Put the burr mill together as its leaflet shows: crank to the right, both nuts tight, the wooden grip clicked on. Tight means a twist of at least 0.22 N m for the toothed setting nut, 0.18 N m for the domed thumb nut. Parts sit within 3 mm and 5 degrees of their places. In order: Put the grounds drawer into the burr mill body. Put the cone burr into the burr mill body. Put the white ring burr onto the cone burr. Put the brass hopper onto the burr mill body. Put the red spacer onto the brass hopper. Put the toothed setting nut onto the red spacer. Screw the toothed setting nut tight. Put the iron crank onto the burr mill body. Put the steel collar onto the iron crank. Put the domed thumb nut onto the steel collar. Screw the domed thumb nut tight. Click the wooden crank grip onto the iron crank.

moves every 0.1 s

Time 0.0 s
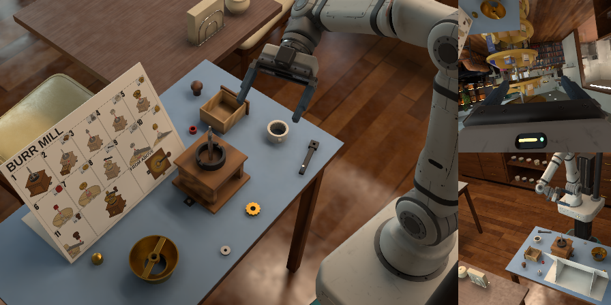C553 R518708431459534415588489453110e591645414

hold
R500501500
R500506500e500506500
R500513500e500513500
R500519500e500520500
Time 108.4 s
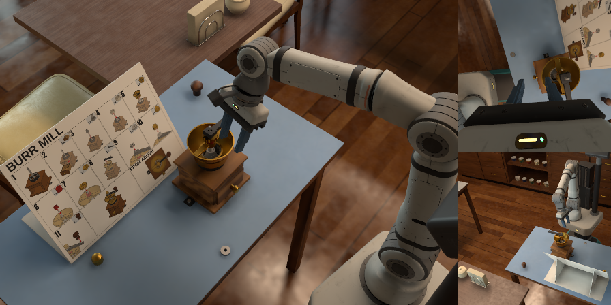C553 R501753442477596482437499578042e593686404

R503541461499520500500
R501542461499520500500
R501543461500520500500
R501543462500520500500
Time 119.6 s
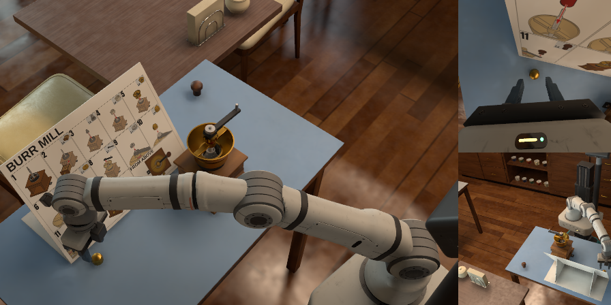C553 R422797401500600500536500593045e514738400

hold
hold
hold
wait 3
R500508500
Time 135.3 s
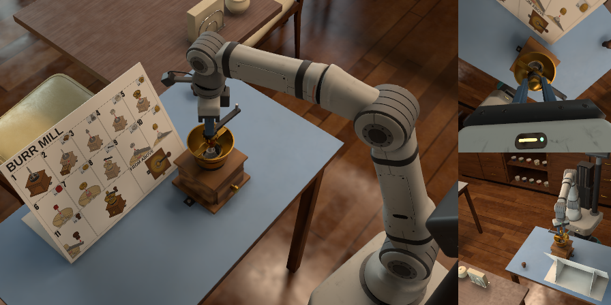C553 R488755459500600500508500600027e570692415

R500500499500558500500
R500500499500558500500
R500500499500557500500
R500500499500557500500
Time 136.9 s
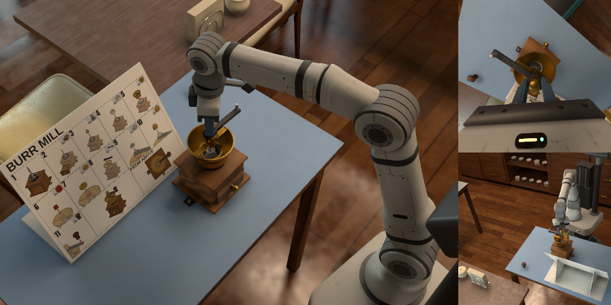C553 R489755459500600500498500400027e570692415

R499499499500524500508
hold
R500500500
hold
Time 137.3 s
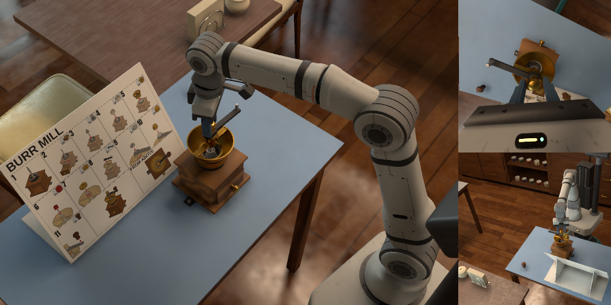C553 R488755459501600500477500403035e570692415

hold
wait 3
R500499500500486501500
R500499500500470501500
R500500500500455500500
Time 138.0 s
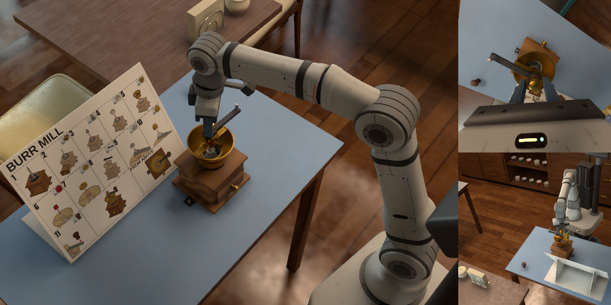C553 R488755459500600500496500400035e571692415

R500500500500447500500
R500500500500443500500
R501499500500443500500
R500500500500442500500
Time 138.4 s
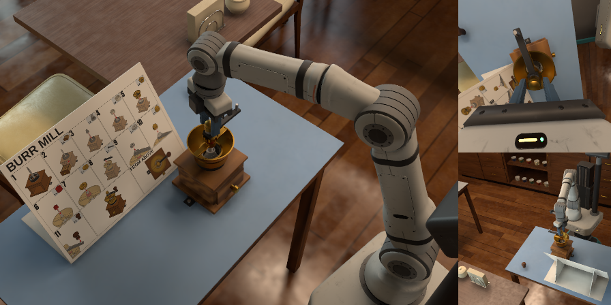C553 R489755459500600500566500425035e570692415

R500500500500442500500
R500500500501442500500
R500500500501442500500
R500500500500442500500
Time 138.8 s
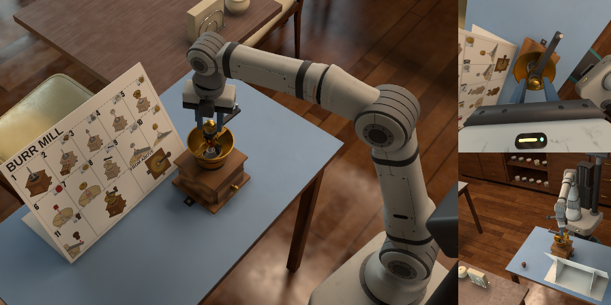C553 R489755459500600500599500486035e570692415

R500500500500442500500
R500500500500443500500
R500499500500442500500
R500500500500442500500
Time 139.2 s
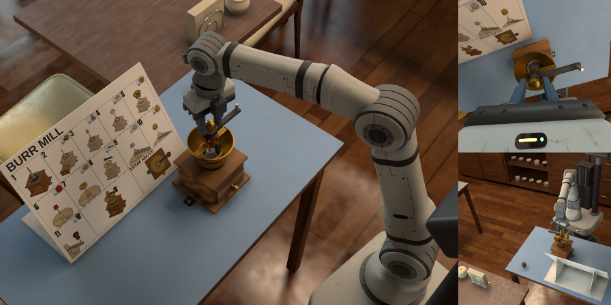C553 R488755459500600500572500569035e570692415

R500500500501442500500
R500500500501443500500
R500499500501442500500
R500500500500442500500
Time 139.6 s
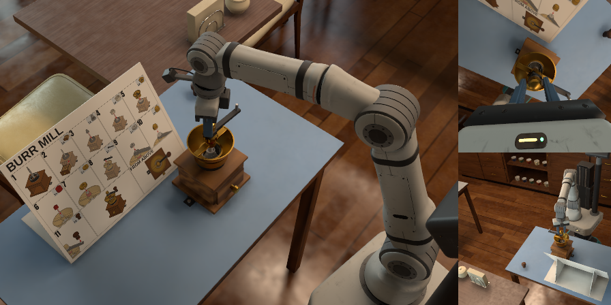C553 R488755459500600500500500600035e570692415

R501500499500442500500
R500500500500442500500
R500499500501442500500
R500500500501443500500
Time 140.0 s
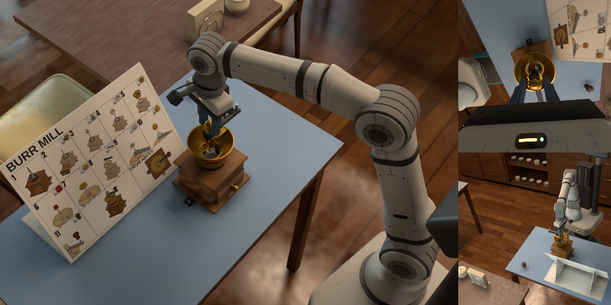C553 R488755459500600500435500576035e570692415

R500500500500443500500
R500500500500442500500
R500500500500442500500
R501499500501442500500
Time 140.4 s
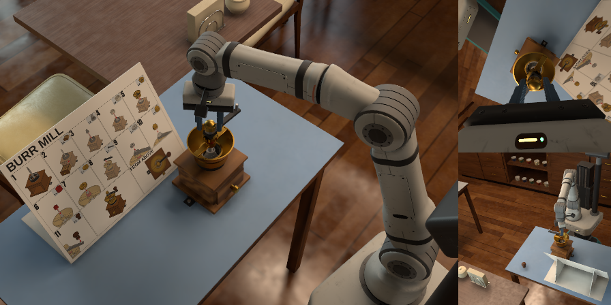C553 R488755459500600500400500496035e570692415

R500499500500443500500
R500500500500450500500
R500500500500460500500
R501500500500476500500
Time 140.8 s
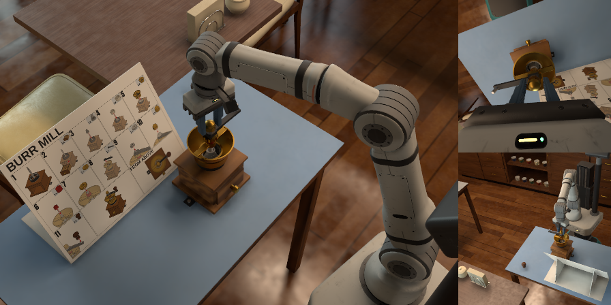C553 R488755459500600500426500433035e570692415

hold
R500500500
R500500500500500500480
hold
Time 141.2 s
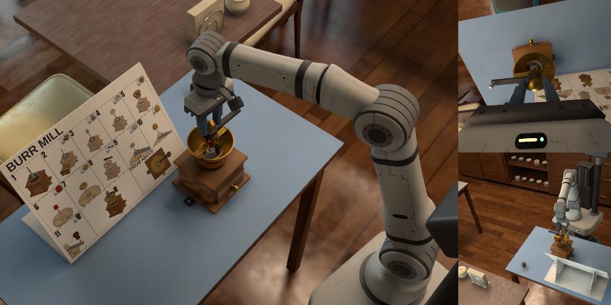C553 R488755459500600500432500427034e570692415

hold
hold
hold
hold
R500499499500515500500
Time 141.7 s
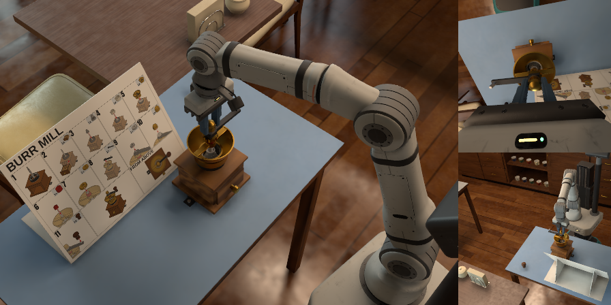C553 R489755459500600500432500427027e570692415

R500500499500531500500
R500500499500545500500
R500500500500552500500
R500500500500557500500
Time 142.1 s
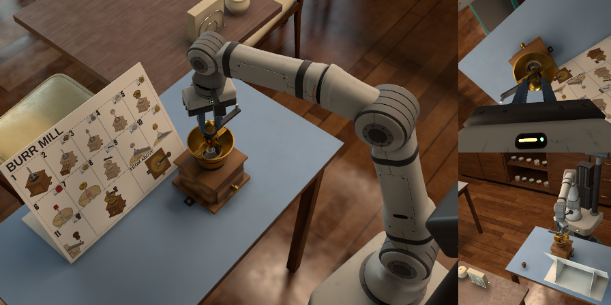C553 R489755459500600500407500464027e570692415

R500500500500558500500
R500500500500558500500
R500500500500558500500
R500500500500558500500
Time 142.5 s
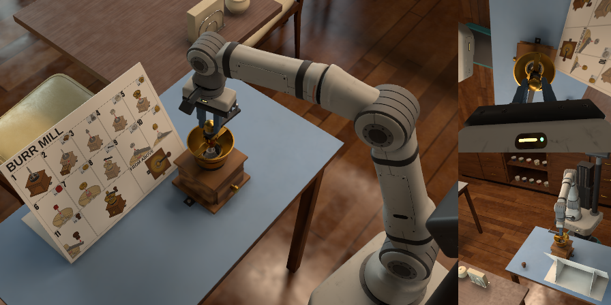C553 R488755459500600500409500542027e570692415

R500500500500558500500
R500500500500558500500
R500500499500558500500
R500500499500558500500
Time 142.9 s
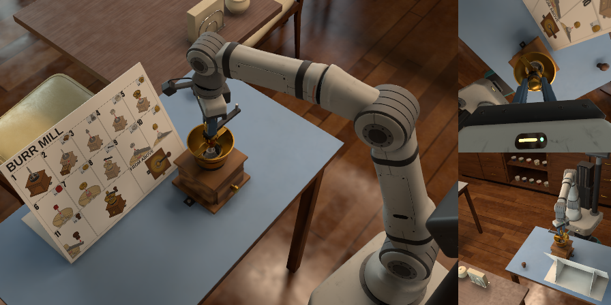C553 R488755459500600500477500597027e570692415

R500500499500558500500
R500500499500558500500
R500500499500558500500
R500500499500558500500
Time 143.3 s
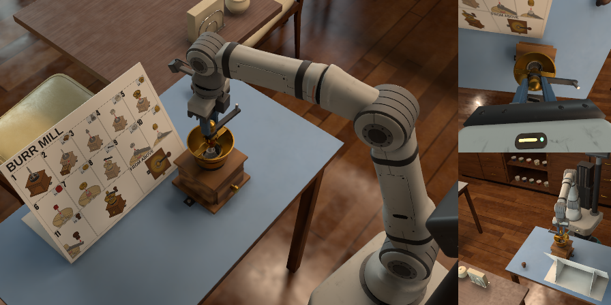C553 R488755459500600500546499589027e570692415

R500500499500558500500
R500500499500557501500
R500500499500557501500
R500500499499558500500
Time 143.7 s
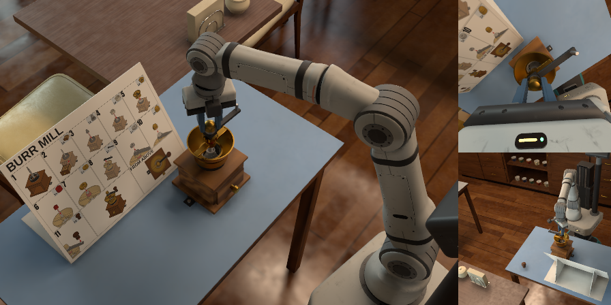C553 R488755459500600501598499519027e570692415

R500500499499558500500
R500500499499558501500
R500500499500558500500
R500500499500558500500
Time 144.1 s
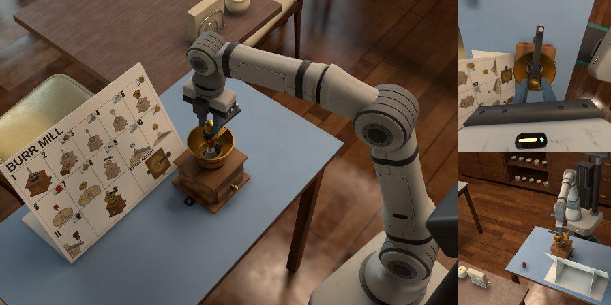C553 R489755459500600500582500442027e570692415

R500500499500558500500
R500500499500558500500
R500500499500557500500
R500500499500550500500
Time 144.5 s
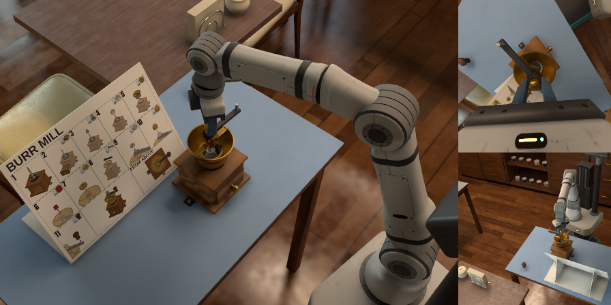C553 R489755459501600500515500401027e570692415

R500500499500540500510
R500500499500524500508
hold
R500499500
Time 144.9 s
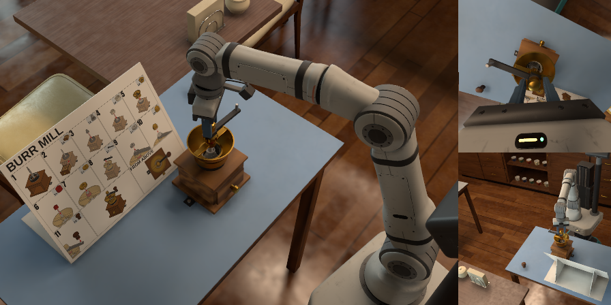C553 R489755459500600500477500403035e570692415

hold
hold
hold
R500500500500486500500
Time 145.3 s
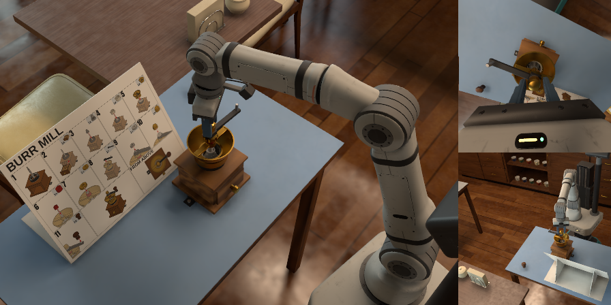C553 R489755459500600500478500402035e570692415

R500500500500470500500
R500500500500455500500
R500500500500447500500
R500500500500443500500
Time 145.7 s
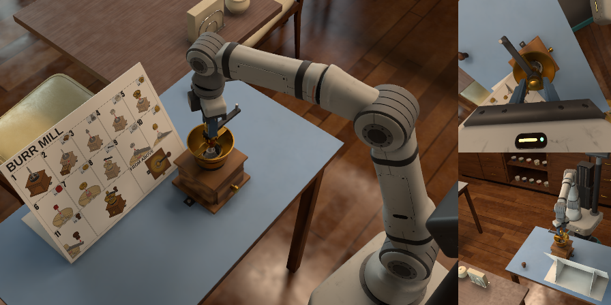C553 R488755459501600500541500409035e570692415

R500500500500442500500
R500500500500442500500
R500499500500442500500
R500499500500443500500
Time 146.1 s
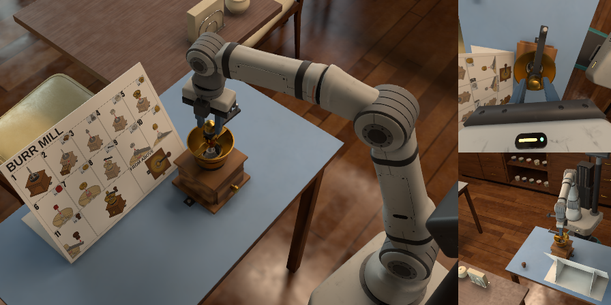C553 R488755459500600500594500467035e570692415

R500499500500443500500
R500500500500442500500
R500500500500442500500
R500500500500442500500
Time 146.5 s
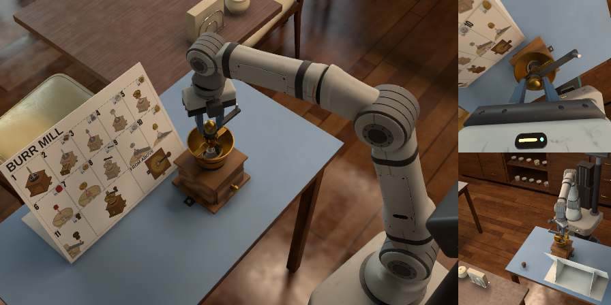C553 R488755459500600500594500535035e570692415

R500500500500442500500
R500500500500442500500
R500500500500442500500
R500500500500442500500
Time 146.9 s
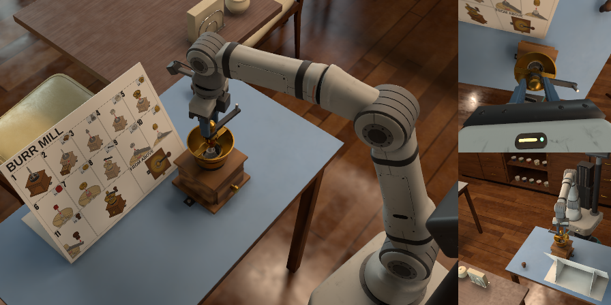C553 R488755459500600500539500592035e570692415

R501500500501442500500
R501500500501443500500
R500499500500443500500
R500499500500442500500
